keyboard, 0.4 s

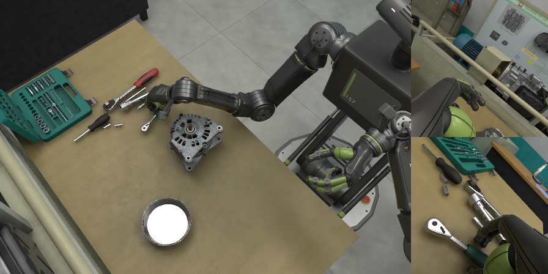R -177 1202 757, -5 100 3, -85 -6 53, 39, tips 15 20 124, 24 73 125, 6 74 126, -10 40 66, -22 39 59. L 244 850 370, -94 34 8, 9 1 100, 38, tips 15 -20 124, 24 -73 125, 7 -73 125, -10 -40 66, -21 -39 60. Camera 1968, -1 88 47, 100 1 0

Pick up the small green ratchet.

R> r1 s1 x13 thumb 0 5 0 index 0 -7 0 middle 0 -10 0
